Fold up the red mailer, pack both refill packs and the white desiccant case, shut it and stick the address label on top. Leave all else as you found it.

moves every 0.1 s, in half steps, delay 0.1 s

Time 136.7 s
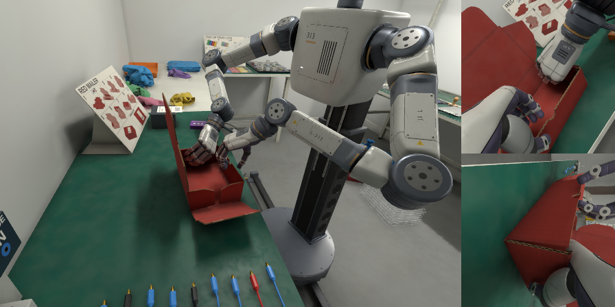C531 R472617429429568482529505404004t514535624i521554623m504554625r487554622l472553609e486552536 L508600405492600500598507484026t515474624i521432625m504432626r488432622l473430609e595568344

Rt503521492i499493497r501496498 L485466448458538524500
Rt503519493i499494498m501495498 L480486439451544527500
Ri500494498m500495498 L480500437449548528500
Rt503518494 L480504435449548528500
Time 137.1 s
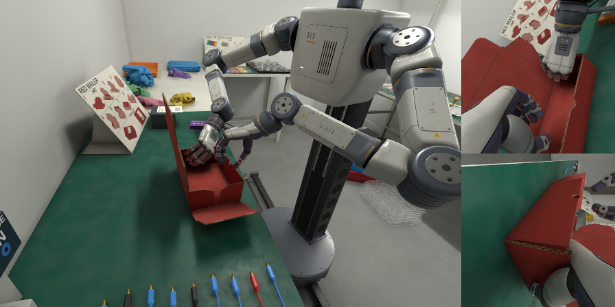C531 R473617429429568482529505404005t514535624i520554624m504554625r487554622l472553609e486553536 L504594393471592474587515453026t515473624i521433625m504432626r488432622l473430609e599558337

Rt503517494i500495498r501497499 L479512441449548528500
L474522448449548528500e530468479
R497520507 L470536457451548527500e520480487
R497512507 L466546465453544527500e509492494
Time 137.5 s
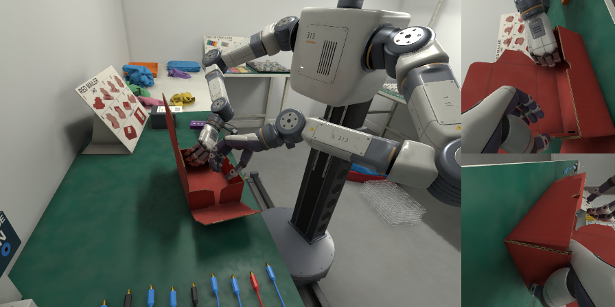C531 R473617429429568482529505404005t514535624i520554624m504554625r487554622l472553609e486553536 L498596382444572460565508424026t515473624i521433625m504432626r488432622l473430609e604552333

R499506506t503516494m500496498 L465556471456540524500e505508503
R499502506 L468562476462536521500e500516508
R499500504m500495498 L478568484476524513500e499528515
Rt502516495 L489568494
